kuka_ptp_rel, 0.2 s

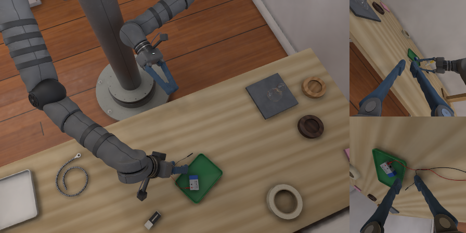R joints 42 27 -27 60 85 -87 -87, 692 -271 28, 30 40 -87, -82 -36 -45, 39. L joints 44 13 -99 106 -1 -106 -14, 492 -86 103, 95 -19 -25, 1 -79 62, 15. Camera 771 -350 914, -23 23 -95, 73 68 -2

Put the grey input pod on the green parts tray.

R: PTP_REL {A1 -2.22, A2 1.07, A3 -0.22, A4 4.51, A5 -0.08, A6 -0.25, A7 2.75}
R: GRIP(39.7)
